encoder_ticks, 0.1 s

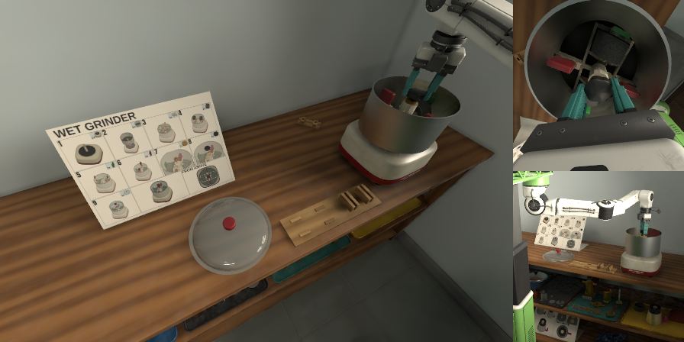R joints 83 84 -75 61 77 -100 -134, 667 -587 1073, 0 0 -100, -94 -35 0, 45. Torso joints 482. Base. Camera 503 146 1400, 51 -41 -75, -63 -78 0
2994,2999,1190,2743,2926,915,521,45,482,0,0,2048

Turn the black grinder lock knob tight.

2994,3004,1183,2742,2934,919,647,36,482,0,0,2048
